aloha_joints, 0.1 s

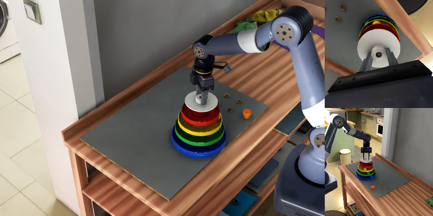R joints 10 37 81 0 62 -54, 534 -85 222, 1 0 -100, -69 73 -1, 41. Torso joints 524. Base. Camera 63 1135 1280, 35 -67 -65, -89 -46 0
[0.179, 0.646, 1.405, 0.001, 1.083, -0.934, 0.37, 0.524, 0.000, 0.000, 0.000]

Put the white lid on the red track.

[0.179, 0.666, 1.417, 0.001, 1.051, -0.934, 0.34, 0.524, 0.000, 0.000, 0.000]
